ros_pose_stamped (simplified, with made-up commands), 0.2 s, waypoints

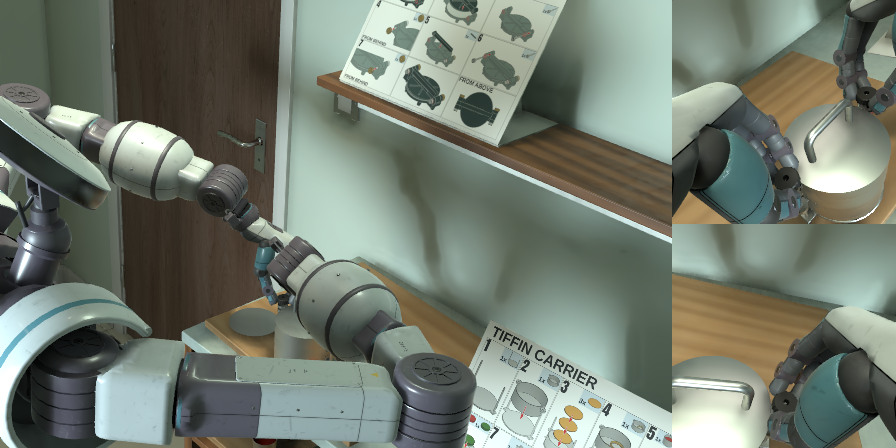R 687 -13 993, 7 25 -97, 97 -26 0, 17, tips 22 42 152, 34 78 154, 9 80 153. L 682 142 992, -12 -23 -97, -91 40 1, 16, tips 22 -40 152, 34 -79 155, 9 -75 153. Base. Camera -379 -1217 2075, 58 66 -47, 77 -63 7
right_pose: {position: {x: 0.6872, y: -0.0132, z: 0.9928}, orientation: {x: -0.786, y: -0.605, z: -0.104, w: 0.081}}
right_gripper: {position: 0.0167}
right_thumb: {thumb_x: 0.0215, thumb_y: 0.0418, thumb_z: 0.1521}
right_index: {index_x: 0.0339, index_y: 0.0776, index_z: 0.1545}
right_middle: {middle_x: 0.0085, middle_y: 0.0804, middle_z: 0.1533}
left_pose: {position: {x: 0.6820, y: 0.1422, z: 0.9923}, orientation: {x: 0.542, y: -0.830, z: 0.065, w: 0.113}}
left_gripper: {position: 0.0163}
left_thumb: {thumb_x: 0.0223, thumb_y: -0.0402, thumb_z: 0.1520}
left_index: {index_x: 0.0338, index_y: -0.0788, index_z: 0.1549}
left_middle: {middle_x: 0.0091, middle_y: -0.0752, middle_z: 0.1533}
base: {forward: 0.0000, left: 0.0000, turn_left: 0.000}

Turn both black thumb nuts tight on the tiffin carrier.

right_pose: {position: {x: 0.6869, y: -0.0122, z: 0.9938}, orientation: {x: -0.885, y: -0.448, z: -0.112, w: 0.054}}
right_gripper: {position: 0.0018}
right_thumb: {thumb_x: 0.0225, thumb_y: 0.0508, thumb_z: 0.1491}
right_index: {index_x: 0.0329, index_y: 0.0726, index_z: 0.1525}
right_middle: {middle_x: 0.0086, middle_y: 0.0764, middle_z: 0.1514}
left_pose: {position: {x: 0.6832, y: 0.1435, z: 0.9934}, orientation: {x: 0.444, y: -0.886, z: 0.055, w: 0.122}}
left_gripper: {position: 0.0017}
left_thumb: {thumb_x: 0.0223, thumb_y: -0.0483, thumb_z: 0.1500}
left_index: {index_x: 0.0328, index_y: -0.0728, index_z: 0.1529}
left_middle: {middle_x: 0.0091, middle_y: -0.0712, middle_z: 0.1523}
base: {forward: -0.0001, left: 0.0000, turn_left: 0.000}
